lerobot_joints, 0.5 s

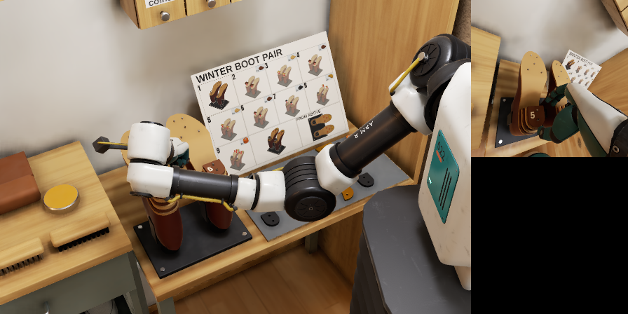R joints 35 3 72 -37 -108 86, 509 -358 994, -1 0 -100, -16 -99 0, 53, tips 15 13 125, 24 80 126, 6 81 126, -10 40 65, -22 39 59. Torso joints 459. Base. Camera 368 581 1912, -1 -73 -68, -100 6 -4
{"j1.pos": 34.7, "j2.pos": 2.7, "j3.pos": 71.8, "j4.pos": -36.5, "j5.pos": -108.4, "j6.pos": 86.4, "grip.pos": 55, "thumb_x.pos": 15.2, "thumb_y.pos": 12.5, "thumb_z.pos": 124.5, "index_x.pos": 23.9, "index_y.pos": 80.2, "index_z.pos": 125.7, "middle_x.pos": 6.2, "middle_y.pos": 80.6, "middle_z.pos": 125.7, "ring_x.pos": -9.7, "ring_y.pos": 39.9, "ring_z.pos": 65.4, "little_x.pos": -21.6, "little_y.pos": 39.2, "little_z.pos": 59.1, "t1.pos": 458.7, "forward.pos": 0.0, "left.pos": 0.0, "turn_left.pos": 0.0}

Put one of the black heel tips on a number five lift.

{"j1.pos": 10.1, "j2.pos": 15.1, "j3.pos": 109.0, "j4.pos": -22.9, "j5.pos": -110.0, "j6.pos": 69.1, "grip.pos": 55, "thumb_x.pos": 15.5, "thumb_y.pos": 12.8, "thumb_z.pos": 124.5, "index_x.pos": 23.9, "index_y.pos": 79.9, "index_z.pos": 125.7, "middle_x.pos": 6.3, "middle_y.pos": 80.4, "middle_z.pos": 125.7, "ring_x.pos": -9.8, "ring_y.pos": 39.9, "ring_z.pos": 65.8, "little_x.pos": -21.4, "little_y.pos": 39.2, "little_z.pos": 59.2, "t1.pos": 458.7, "forward.pos": 0.0, "left.pos": 0.0, "turn_left.pos": 0.0}
